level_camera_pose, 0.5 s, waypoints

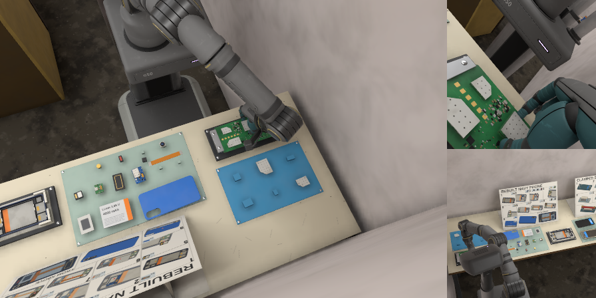R 99 846 418, 0 100 0, -45 0 89, 18, tips 12 19 104, 12 62 105, 6 36 54. Base. Camera 879, 4 93 38, 100 -4 0
R525712355500600500455500589018t500500500i500500500m500500500 B500500500

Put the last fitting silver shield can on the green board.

R525711355500600500461500592020i500502500m500500504
